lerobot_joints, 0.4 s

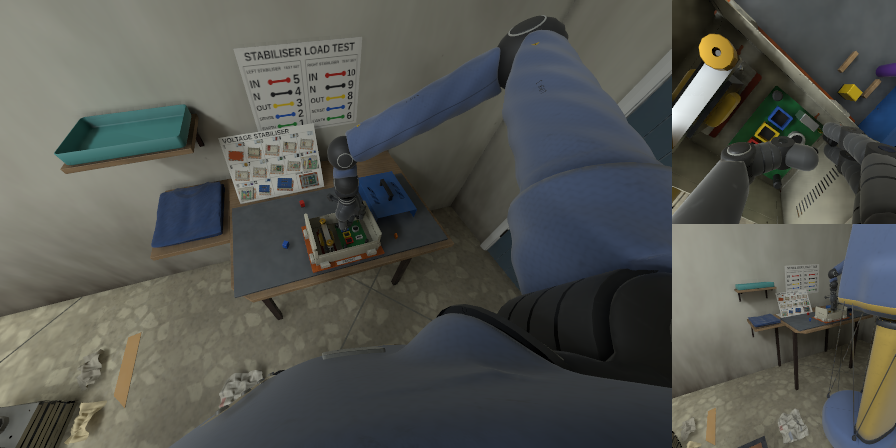R joints 99 38 -126 119 -65 -14 -138, 629 -236 862, 7 -11 -99, 58 -80 13, 19, tips 0 21 138, 15 61 179, -15 66 179. Torso joints 784. Base. Head -17 53. Camera 129 -28 1591, 58 -18 -80, -29 -96 0
{"j1.pos": 98.6, "j2.pos": 37.7, "j3.pos": -125.8, "j4.pos": 119.2, "j5.pos": -65.3, "j6.pos": -14.0, "j7.pos": -137.9, "grip.pos": 13, "thumb_x.pos": 0.0, "thumb_y.pos": 21.5, "thumb_z.pos": 138.3, "index_x.pos": 15.2, "index_y.pos": 60.7, "index_z.pos": 178.6, "middle_x.pos": -15.2, "middle_y.pos": 65.7, "middle_z.pos": 178.6, "t1.pos": 783.7, "forward.pos": 0.0, "left.pos": 0.0, "turn_left.pos": 0.0, "pan.pos": -17.1, "tilt.pos": 52.7}

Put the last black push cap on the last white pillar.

{"j1.pos": 98.2, "j2.pos": 37.7, "j3.pos": -126.0, "j4.pos": 119.0, "j5.pos": -65.0, "j6.pos": -14.7, "j7.pos": -138.1, "grip.pos": 12, "thumb_x.pos": 0.0, "thumb_y.pos": 21.5, "thumb_z.pos": 139.0, "index_x.pos": 15.2, "index_y.pos": 62.2, "index_z.pos": 178.9, "middle_x.pos": -15.2, "middle_y.pos": 64.5, "middle_z.pos": 178.5, "t1.pos": 783.7, "forward.pos": 0.0, "left.pos": 0.0, "turn_left.pos": 0.0, "pan.pos": -17.2, "tilt.pos": 52.7}
